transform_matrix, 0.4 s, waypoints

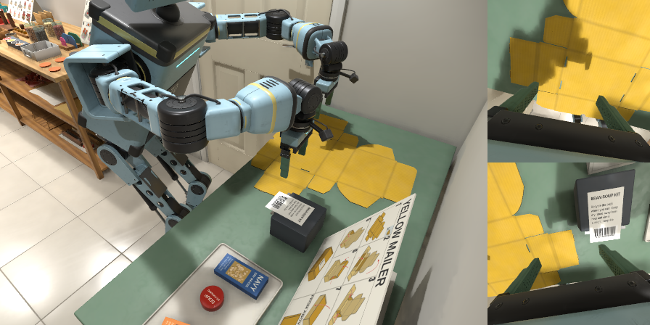R 559 -189 153, -1 -1 -100, -26 -97 1, 110. L 606 173 138, -1 1 -100, -26 -97 0, 110. Base. Camera 625 -886 715, -23 74 -64, 96 29 0
right matrix: 0.966 -0.260 -0.007 0.559 -0.260 -0.966 -0.006 -0.189 -0.006 0.008 -1.000 0.153; gripper: 0.110
left matrix: 0.966 -0.258 -0.011 0.606 -0.258 -0.966 0.008 0.173 -0.013 -0.005 -1.000 0.138; gripper: 0.110
base: 0.000 0.000 0.000

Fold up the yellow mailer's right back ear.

right matrix: 0.980 -0.199 -0.014 0.580 -0.199 -0.980 -0.009 -0.180 -0.012 0.012 -1.000 0.109; gripper: 0.050
left matrix: 0.968 -0.251 -0.009 0.621 -0.251 -0.968 -0.005 0.159 -0.007 0.007 -1.000 0.068
base: -0.001 0.000 0.000
